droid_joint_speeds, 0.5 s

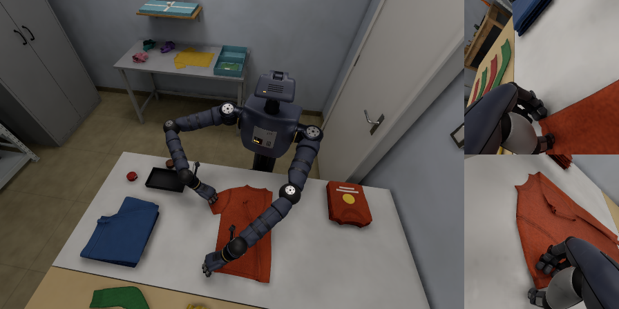R joints 70 59 -85 106 110 -59 -61, 438 -184 816, 0 0 -100, -12 99 1, 30, tips 15 24 125, 21 69 125, 4 70 125, -12 70 122, -27 71 109. L joints 81 1 -98 29 109 -42 -48, 745 0 816, 20 10 -97, -45 89 0, 29, tips 15 -25 124, 20 -70 126, 4 -68 125, -13 -68 122, -27 -72 109. Torso joints 623. Base. Camera 918 142 1908, -58 -24 -78, -39 92 2

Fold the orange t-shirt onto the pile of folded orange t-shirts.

[0.03, -0.01, -0.04, 0.00, 0.01, 0.02, 0.01, 0.85, 0.000, 0.015, 0.000, 0.000, -0.014, 0.000, 0.000, -0.014, 0.001, 0.000, -0.015, 0.000, 0.000, -0.015, 0.000, 0.01, 0.04, -0.01, 0.07, -0.01, 0.02, 0.03, 0.86, 0.000, -0.011, 0.000, 0.000, 0.014, 0.001, 0.000, 0.015, 0.000, 0.000, 0.018, 0.000, 0.000, 0.016, 0.000, 0.000, 0.000, 0.000, 0.000]
